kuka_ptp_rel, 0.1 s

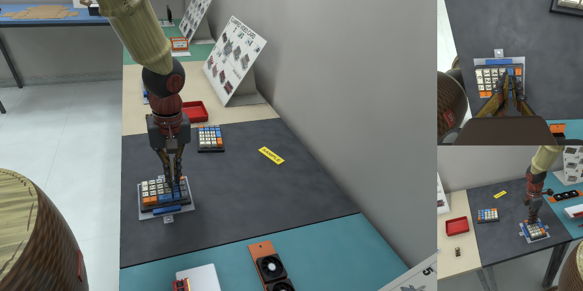R joints -18 5 46 106 -1 23 -66, 435 131 62, 0 0 -100, 100 -10 0, 5. Torso joints 244. Camera 349 -346 552, 31 72 -62, 93 -37 5

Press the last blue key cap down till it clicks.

PTP_REL {A1 -0.08, A2 0.40, A3 0.17, A4 -0.28, A5 -0.01, A6 -0.28, A7 0.09}
GRIP(7.5)
